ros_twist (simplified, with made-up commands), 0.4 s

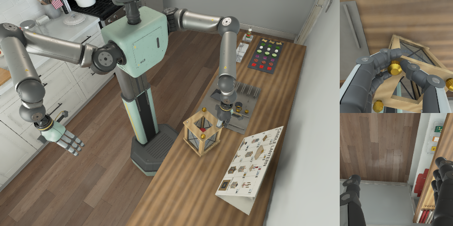R 202 -594 423, 1 0 -100, 91 41 1, 126, tips 0 -75 145, 23 74 147, 0 74 147, -23 74 147. L 589 72 220, 1 0 -100, 11 -99 0, 15, tips 0 15 144, 23 1 143, 0 -18 146, -23 -12 147. Base. Camera 864 -557 1188, -45 40 -80, 72 69 -6

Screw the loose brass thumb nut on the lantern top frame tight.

right_twist: {linear: {x: -0.001, y: 0.000, z: 0.000}, angular: {x: 0.00, y: 0.00, z: 0.00}}
right_gripper: {position: 0.126}
right_thumb: {thumb_x: 0.000, thumb_y: 0.000, thumb_z: 0.000}
right_index: {index_x: 0.000, index_y: 0.000, index_z: 0.000}
right_middle: {middle_x: 0.000, middle_y: 0.000, middle_z: 0.000}
right_ring: {ring_x: 0.000, ring_y: 0.000, ring_z: 0.000}
left_twist: {linear: {x: 0.000, y: -0.002, z: 0.000}, angular: {x: 0.01, y: 0.01, z: -0.25}}
left_gripper: {position: 0.001}
left_thumb: {thumb_x: 0.000, thumb_y: -0.006, thumb_z: -0.003}
left_index: {index_x: 0.000, index_y: 0.003, index_z: -0.001}
left_middle: {middle_x: 0.000, middle_y: 0.002, middle_z: -0.003}
left_ring: {ring_x: 0.000, ring_y: 0.003, ring_z: -0.003}
cmd_vel: {linear: {x: 0.000, y: 0.000}, angular: {z: 0.000}}
